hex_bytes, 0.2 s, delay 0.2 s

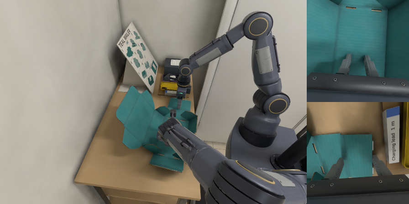R 154 652 670, -2 100 -5, 26 5 96, 71. L 84 662 428, 11 90 42, 97 1 -26, 32. Base. Camera 680, 0 70 72, 100 0 0

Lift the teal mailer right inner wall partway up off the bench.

7F68318488008008005C6800800800800800800B55800800800
